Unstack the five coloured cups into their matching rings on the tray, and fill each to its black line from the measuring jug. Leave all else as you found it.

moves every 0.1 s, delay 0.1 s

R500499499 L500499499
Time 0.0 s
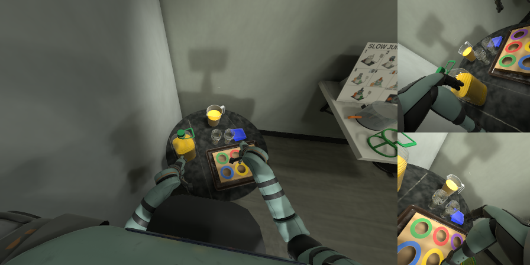C557 R547663318500600500516500599081t513490603i518589604m503590605e568624225 L474663298500600500484500401081t513510603i518411604m503411605e427622215 E509550

B500497501
B499488504
B498475507
B498464510
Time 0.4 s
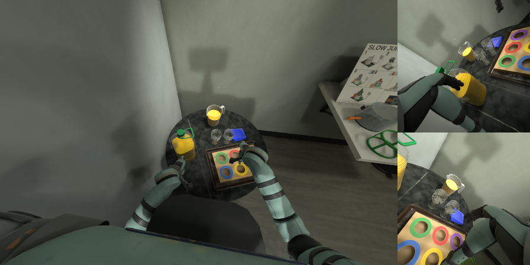C557 R549663317500600500516500599081t513490603i518589604m503590605e570624224 L476664298501600499484500401081t513510603i518411604m503411605e429622214 E509550

R505499498 B498454513
B497446516
B497441518
B497438518
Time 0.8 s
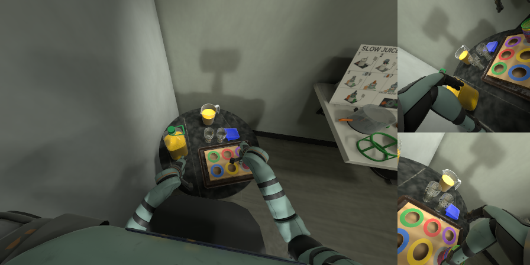C557 R553663321500600500513500599081t513490603i518589604m503590605e574624228 L480664299500600500487500401081t513510603i518411604m503411605e433622215 E509550

B497436518
B497438518
B497443517
B497449515
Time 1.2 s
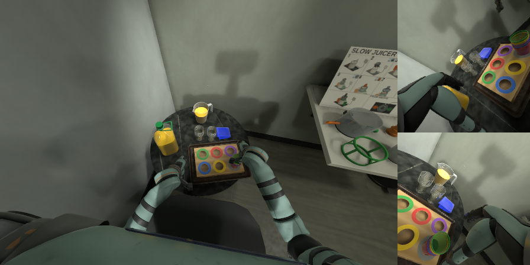C557 R553664319499600500515500599081t513490603i518589604m503590605e571625226 L480664298500600500485500401081t513510603i518411604m503411605e431623215 E509550

B497457513
B498468510
L497499500 B499479506
hold
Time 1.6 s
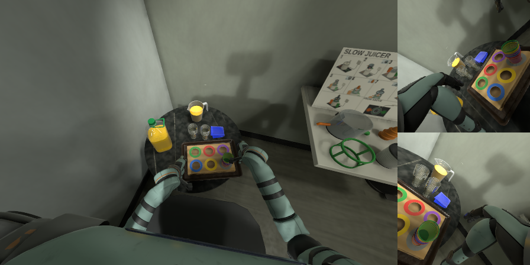C557 R548664322499600500514500599081t513490603i518589604m503590605e569625230 L475664301499600500486500401081t513510603i518411604m503411605e428623217 E509550

hold
hold
hold
hold
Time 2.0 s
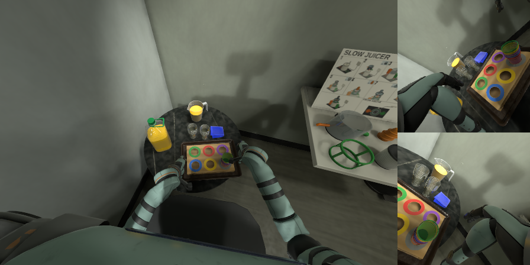C557 R548664322500600500514500599081t513490603i518589604m503590605e571625229 L475664301500600500486500401081t513510603i518411604m503411605e430623216 E509550

hold
hold
hold
hold
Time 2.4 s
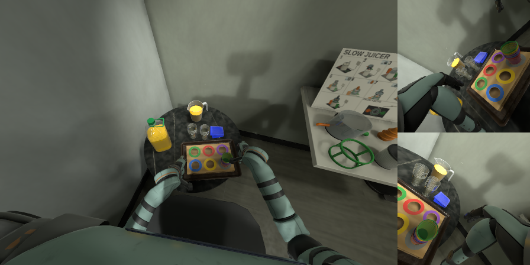C557 R548664322500600500514500599081t513490603i518589604m503590605e570625230 L475664301500600500486500401081t513510603i518411604m503411605e430623216 E509550

hold
R497493503500498500500t500502501i500498501m500498500 L493496503500502500500e485500509
R494487507500495500500t500504501 L484494508500505500500e469500517
R490480512500491500500t500512503i500492502m500496501 L474493513500508500500e461497521
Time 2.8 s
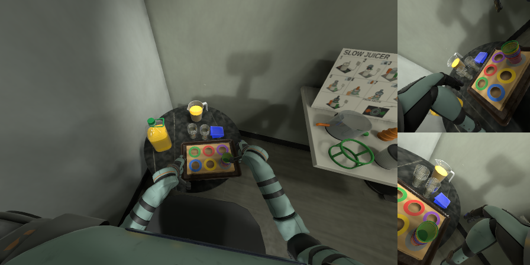C557 R547662323500600500512500599081t513491604i518588605m503589605e570625230 L472663302500600500484500401081t513510603i518411604m503411605e427623218 E509550

R487474515500489500500t500504501i500497501m500499500 L467490517500511500500
R487472516500488500500t500498500i500501500m500499500 L462487520500513500500
R487474514500489500500i500503499 L460487521500513500500
R491480510501492500500 L459487521500513500500
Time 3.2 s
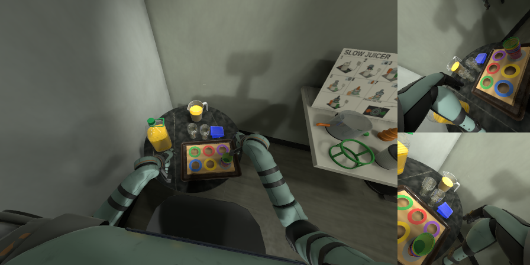C557 R542652329500600500495500600079t513495605i518586605m503587605e571623239 L458659310500600500467500406081t513510603i518411604m503411605e409620227 E509550

R494487506501495500500 L460487521500513500500
R497493503 L464488519500512499500
R500497500500499500500 L468489517500511499500
L476491512501508500500
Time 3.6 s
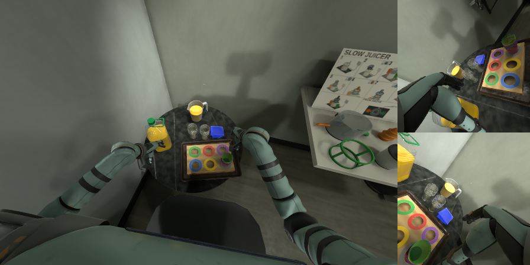C558 R539648332500600500488500599080t513492604i518583606m503587605e571622244 L441654319500600500449500414081t513510603i518411604m503411605e389608238 E509550

R501499499 L485494507501504500500
L493496503500502500500
hold
hold
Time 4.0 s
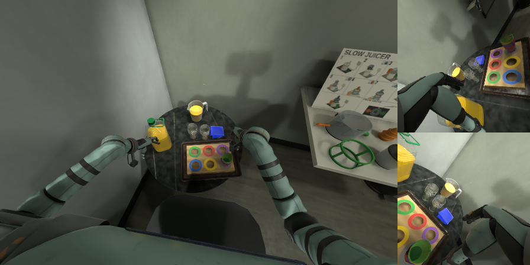C558 R540648332500600500488500599080t513492604i518583606m503587605e572622244 L435653322500600500444500417081t513510603i518411604m503411605e381600242 E509550

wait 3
R501498498 L501498498
R501497498
hold
L501498499
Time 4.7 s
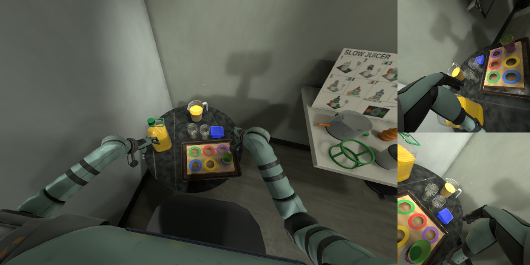C558 R540647332500600500488500599080t513492604i518583606m503587605e572622243 L435653322500600500444500417081t513510603i518411604m503411605e381600242 E509550

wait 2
R501503499e498504500 L501502499e497499504
R501510499e495512499 L501509499e494501507
R500517499499500500500e493521500 L500516499e492507508
R500522499e492526500 L500521499499500500500e493512508
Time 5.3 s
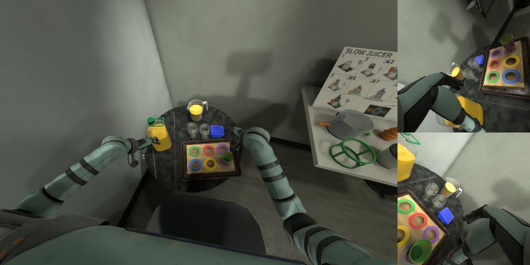C558 R540649331500600500488500599080t513492604i518583606m503587605e571623243 L435654321500600500444500417081t513510603i518411604m503411605e380599243 E509550

R500526500e492527498 L500525499e494514508
R501524499e494526498 L501524498e495515507
R501520498e495526500 L501520498e496515506
R501518499e494526501 L500518499e496516506
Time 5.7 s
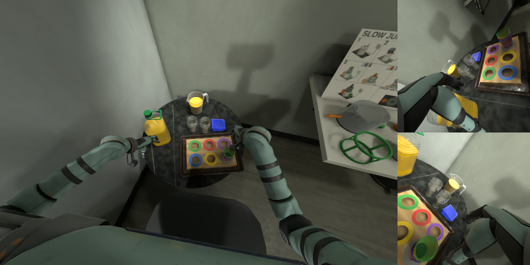C560 R539651324500600499488501599080t513492604i518583606m503587605e568625235 L435656313500600499444499417081t513510603i518411604m503411605e378596238 E509550

R500518499e494526502 L500518500500500500500e496516506
R500520499e494526501 L500520499e496516506
R500519499e494526501 L501519499e496516506
R501518499e493526502 L501517499e496516506
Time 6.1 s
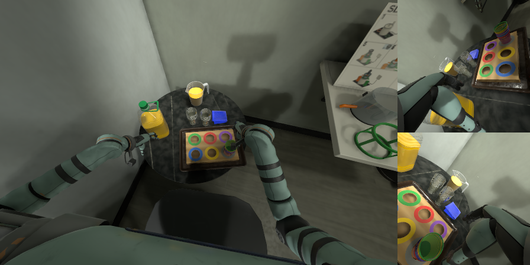C563 R543643319500600499488501599080t513492604i518583606m503587605e569620230 L439648309500600499444499417081t513510603i518411604m503411605e379585236 E509550

R501518499e492526502 L501518499e496516506
R500517499e492526502 L500517500e496515506
R501517500e491526502 L500516500e496515506
R501514500e488526503 L501514499e495513507
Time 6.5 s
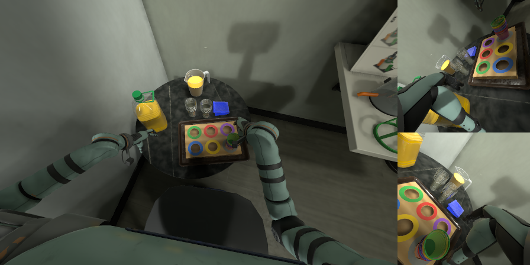C567 R539645310500600499488501599080t513492604i518583606m503587605e561625220 L434650300500600499444499417081t513510603i518411604m503411605e373585229 E509550

R500508500e485526504 L501509499501500500500e494510507
R500501500501500500500e486515503 L500502500e495503506
Re492503501 L501498500501500500500e498499504
Le500499501
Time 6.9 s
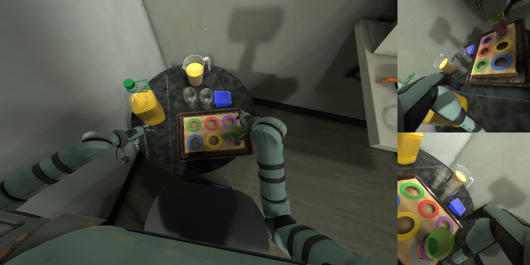C570 R535632306500600500488500599080t513492604i518583606m503587605e551617217 L430637295500600499444500417081t513510603i518411604m503411605e367572227 E509550

hold
R501501499
hold
R501505499e509500500 L500499500
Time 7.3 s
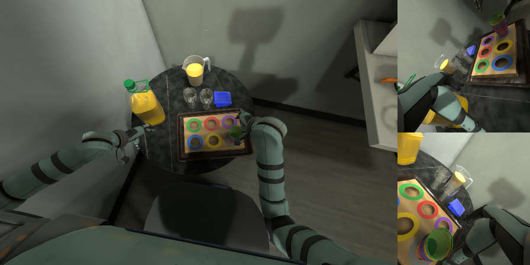C570 R538635304500600500488500599080t513492604i518583606m503587605e554621215 L434641294500600500444500417081t513510603i518411604m503411605e370575226 E509550

R501513499e520501499
R500520499e529500499
R500525500e535498501
R501526500e533496502
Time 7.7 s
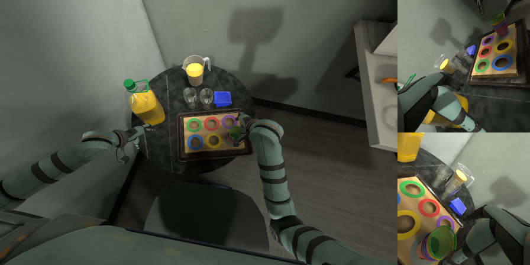C570 R538641304500600500488500599080t513492604i518583606m503587605e562621214 L434641294500600500444500417081t513510603i518411604m503411605e370575226 E509550

R502526499e522497501
R501522499e511499499
R500516499e505500499
R500508499
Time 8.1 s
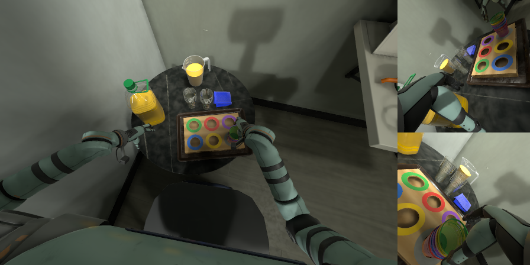C570 R535649306500600500488500599080t513492604i518583606m503587605e568616217 L430637296500600500444500417081t513510603i518411604m503411605e367571227 E509550

hold
hold
Rt500502501m500499500
R501499500t500509501i500498500m500494500
Rt500513500i500493499m500488500
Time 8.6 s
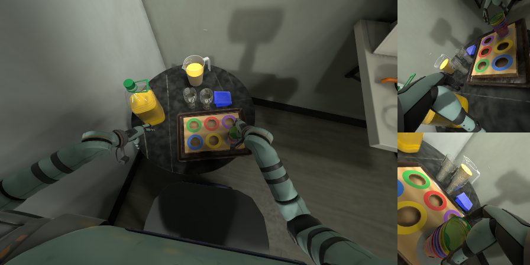C570 R535651306500600500488500599080t513492604i518583606m503586605e569616216 L430637296500600500444500417081t513510603i518411604m503411605e367571227 E509550

Rt500511500m500488500
Rt500500499i500500499m500495500
Rt500501500i500506499m500501500
Rt500505501i500502501m500500499
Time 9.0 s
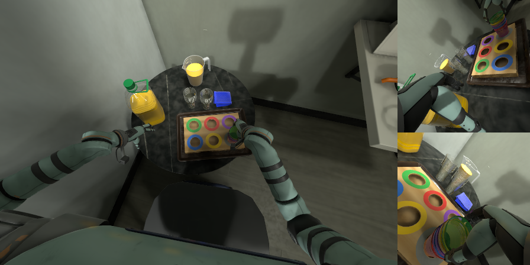C570 R535651306500600500488500599064t513501604i518578606m503576605e569616216 L430637296500600500444500417081t513510603i518411604m503411605e367571227 E509550

Rt500510501i500497501m500497500
Rt500512500i500492501m500495500
R500493499m500494500
R500485499i500495500
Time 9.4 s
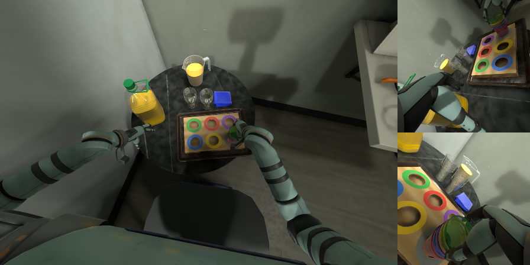C570 R535651306500600500488500599062t513504605i518579606m503577605e569616216 L430637296500600500444500417081t513510603i518411604m503411605e367571227 E509550

R500477500i500496500
R500471500e499499508
R500467499e507497512
R501465499e504498514
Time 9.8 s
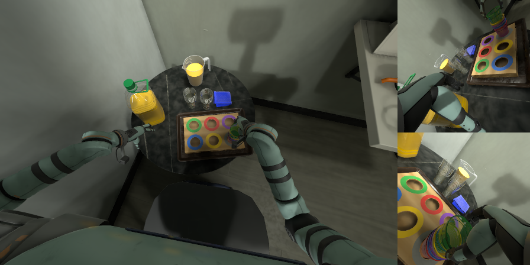C570 R535642306500600500488500599060t513505605i518578606m503577605e568616218 L430637296500600500444500417081t513510603i518411604m503411605e367571227 E509550

R501470499e497500511
R501479499
R500488500
hold
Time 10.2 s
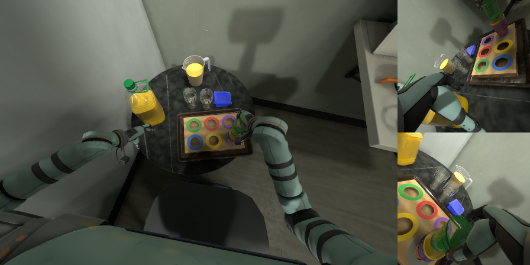C570 R535630306500600500488500599060t513505605i518578606m503577605e568616222 L430637296500600500444500417081t513510603i518411604m503411605e367571227 E509550

R501499499
hold
R500499499
R493499502e501499507
R483499506e502497516
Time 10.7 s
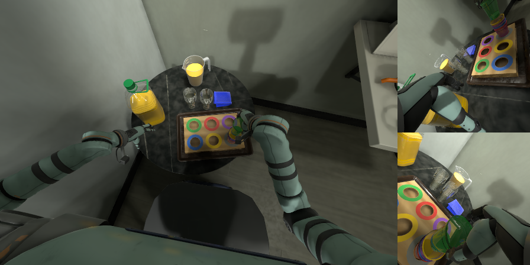C570 R535629306500600500488500599060t513505605i518578606m503577605e567616223 L430637296500600500444500417081t513510603i518411604m503411605e367571227 E509550

R471498511e501495527
R461498516e495493534
R456498518e492490540
R454498518e493485544
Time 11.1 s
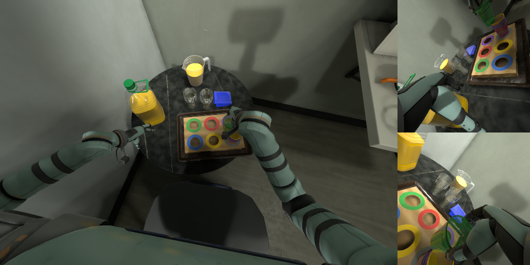C570 R523629311501600500488500599060t513505605i518578606m503577605e566614234 L430637296500600500444500417081t513510603i518411604m503411605e367571227 E509550

R454498518e493481546
R454498518e489477547
R454498518e483476544
R454498518e472479534
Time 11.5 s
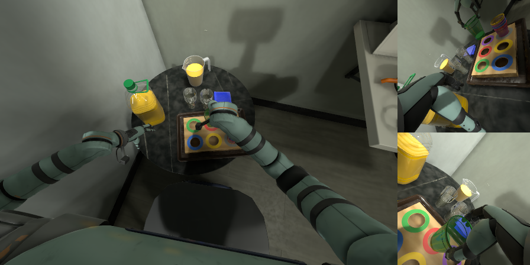C570 R502629320501600500488500599060t513505605i518578606m503577605e562606253 L430637296500600500444500417081t513510603i518411604m503411605e367571227 E509550

R457503517e467483523
R462511514e469486516
R475524509e480492508
R490539503e492499501
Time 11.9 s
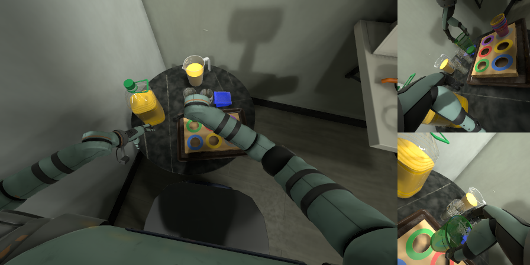C570 R484632327501600499488501599060t513505605i518578606m503577605e549598264 L431637295500600500444500417081t513510603i518411604m503411605e367571227 E509550

R499546500e497502497
R501546498e495501497
R501537498
R501527499
